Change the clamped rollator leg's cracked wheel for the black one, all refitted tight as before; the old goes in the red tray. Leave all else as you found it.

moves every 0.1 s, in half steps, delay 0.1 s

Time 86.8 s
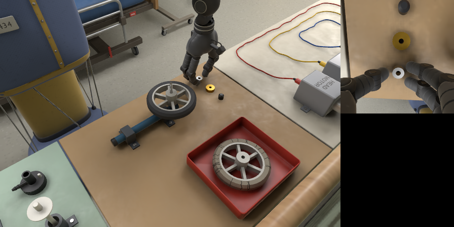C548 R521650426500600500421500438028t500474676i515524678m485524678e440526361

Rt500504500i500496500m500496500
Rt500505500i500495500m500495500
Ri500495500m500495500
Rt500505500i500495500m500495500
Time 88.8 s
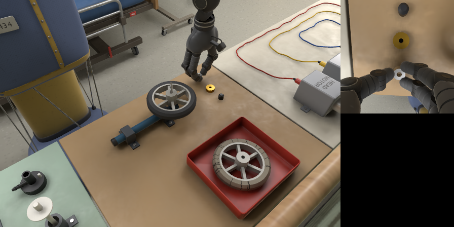C548 R521642426500600500421500438009t500484676i515515677m485515677e438521361

R491390488e465432506
R483390477e458432498
R469402453
R457420433
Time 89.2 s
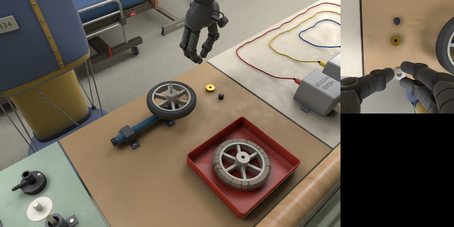C548 R518621421501600500421500438009t500484676i515515677m485515677e429507359

R446446416
R439468407
R436480404
R439486407
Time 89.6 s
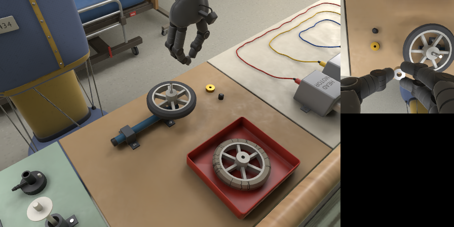C548 R506612402501600500421501438009t500484676i515515677m485515677e414501343

R449494422
R460502439
R476516464
R490526485
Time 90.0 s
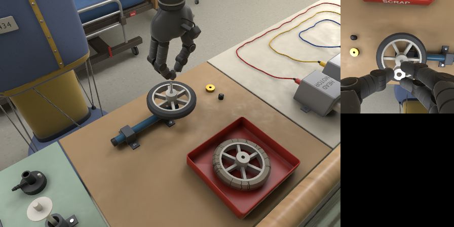C548 R497613388501600501421501438009t500484676i515515677m485515677e404501333

R496520498
hold
hold
hold
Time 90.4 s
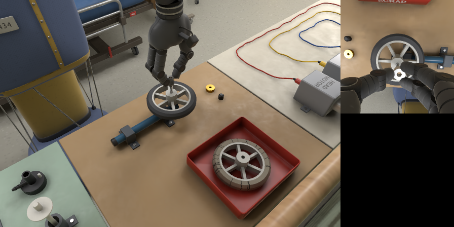C548 R497616387500600500421500438009t500484676i515515677m485515677e404502332

hold
hold
R503500504
R502500505
R502500505
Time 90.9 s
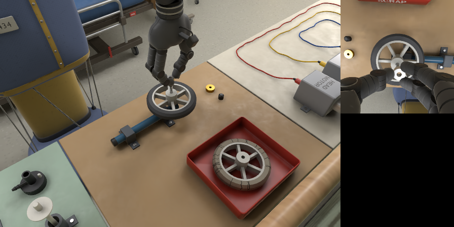C548 R497616388500600500421500438009t500484676i515515677m485515677e405502332

hold
hold
hold
R500504504
R502512505i500496499
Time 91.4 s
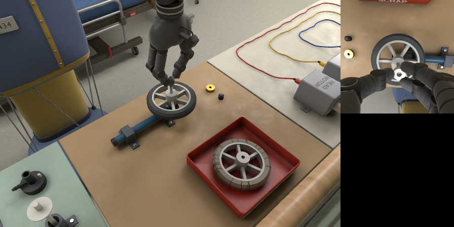C548 R497616388500600500421500438009t500484676i515515677m485515677e405503332

R502516505
R501516503
hold
hold
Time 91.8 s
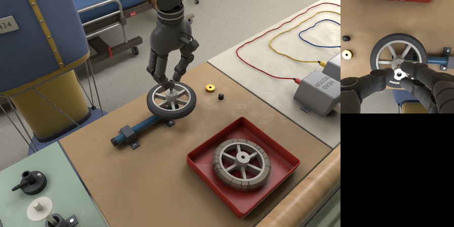C548 R498620388500600500421500438009t500484676i515515677m485515677e406505331

hold
hold
R501510503e505504503
R501522503
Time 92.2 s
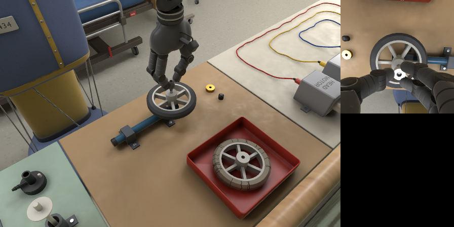C548 R497620388500600500421500438009t500484676i515515677m485515677e407505332

R501528503
R499526502
R499522502
R499518502t500505498i500497499m500496499
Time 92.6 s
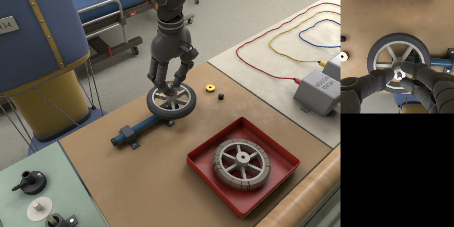C548 R497626388500600500421500438009t500484676i515515677m485515677e408508331

Rt500502500i500499500m500499500
Rt500499500i500501500m500501500
Rt500498500i500502500m500502500
Rt500497500i500504500m500503500
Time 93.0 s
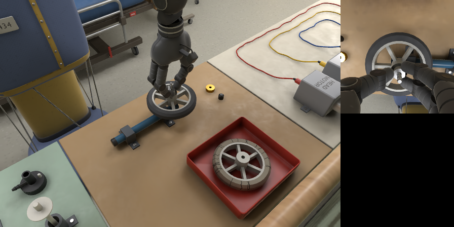C548 R497627388500600500421500438012t500482676i515516678m485517678e409508330

Rt500496500i500505500m500504500
Rt500494500i500508500m500508500
Rt500495500i500506500m500508500
Rt500496500m500504500
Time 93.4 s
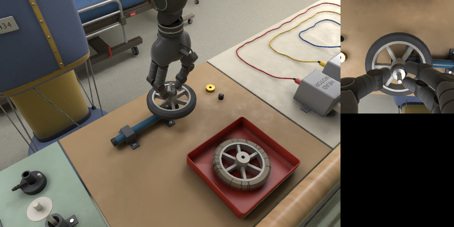C548 R497627388500600500421500438025t500476676i515523678m485524678e408508330

hold
hold
hold
R501482503
R501462503
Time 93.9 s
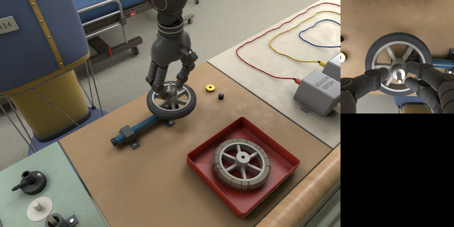C548 R498626388500600500421500438028t500474676i515524678m485525678e408508331

R501442503
R502434505t500496500i500504500m500504500
R509442512
R522462521
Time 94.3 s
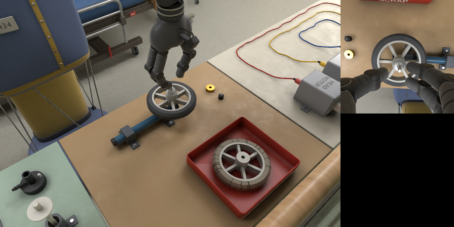C548 R498614389501600500421501438034t500471676i515527678m485527678e405501333

R541486534
R558502548
R570512559
R578516566e571516575
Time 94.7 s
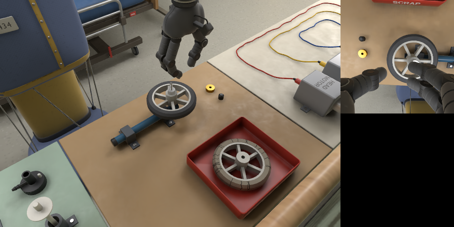C548 R509614398500600500421500438036t500470676i515528678m485529678e415503344

R577524567e571522578
R574534565e571534571
R564554553
R552572542
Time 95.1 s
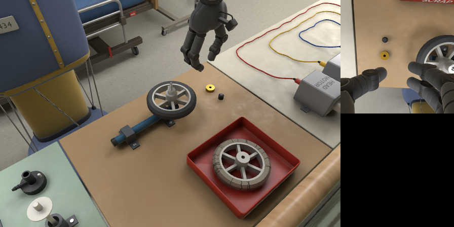C548 R525621410499600500421499438036t500470676i515528678m485529678e430509359

R535584528
R517580519
R505564507
R499544502
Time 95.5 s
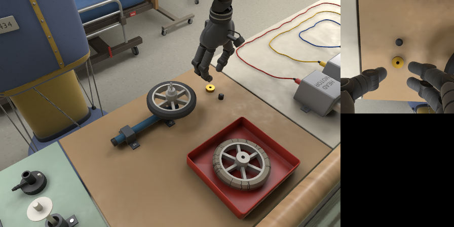C548 R530638415499600500421499438036t500470676i515528678m485529678e438519362

R498520499
hold
R497496501
hold
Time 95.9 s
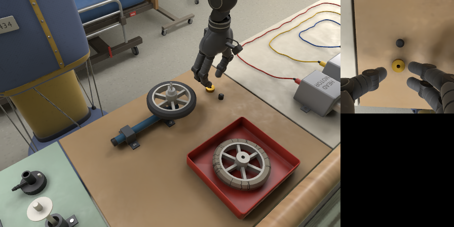C548 R530641415500600500421500438036t500470676i515528678m485529678e438521361

hold
hold
R498498499
R496496498
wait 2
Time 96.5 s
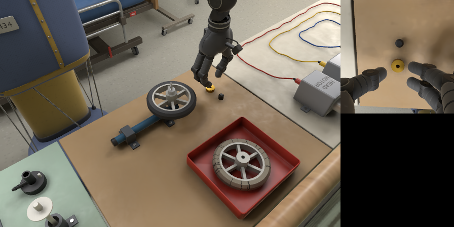C548 R530640414500600500421500438036t500470676i515528678m485529678e438521361

hold
R499514502
R499530502
R499536502
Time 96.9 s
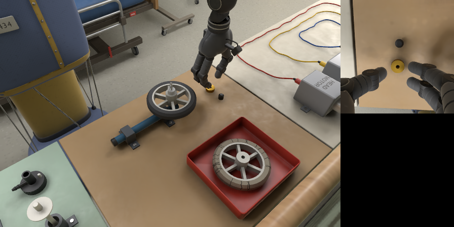C548 R530644414500600500421500438036t500470676i515528678m485529678e439523360

R497530501
R497528501
R497522501
R497512501
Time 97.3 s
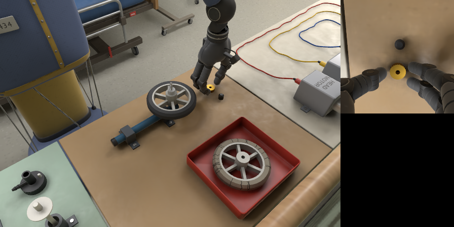C548 R530650414500600500421500438036t500470676i515528678m485529678e440527360

hold
R499500502
R499500502t500504500i500497500m500497500
Ri500496500m500496500
Rt500504500
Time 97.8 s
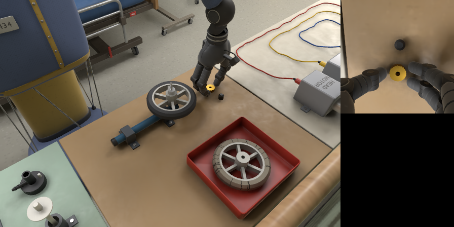C548 R530650414500600500421500438033t500472676i515527678m485527678e440527360

Rt500504500i500496500m500496500
Rt500504500i500496500m500496500
Rt500504500i500496500m500496500
Rt500504500i500496500m500496500
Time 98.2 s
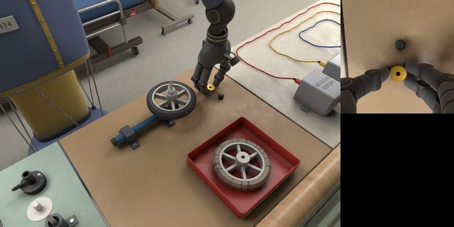C548 R530650415500600500421501438025t500476676i515522678m485523678e440527359

Rt500505500i500496500m500496500
Rt500501500i500501500m500501500
Rt500503498i500499499m500499499
Rt500506498i500496499m500496499
Rt500508497i500494498m500494498
Rt500507498
hold
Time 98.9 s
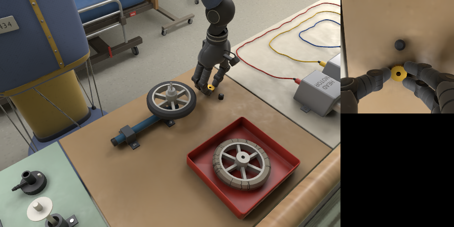C548 R530650414500600500421500438020t500478676i515520677m485520677e440527359

hold
R497480501
R497458501499496502500
R499426502500480500500
R497406501500462500500
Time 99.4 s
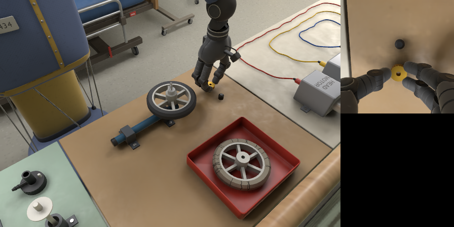C548 R530643415500600500425500434020t500478676i515520677m485520677e438522361

R489392492500446500500
R476390485500432500500
R459400471500424500500
R441416454500420500500
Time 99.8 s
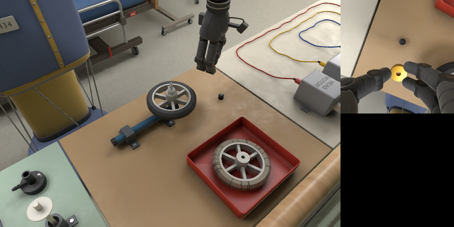C548 R525621411500600500462500407020t500478676i515520677m485520677e428503363

R425442441500424500500
R415462435501428503500e417434459
R411476433501434503500e418444458
R415484435501440503500
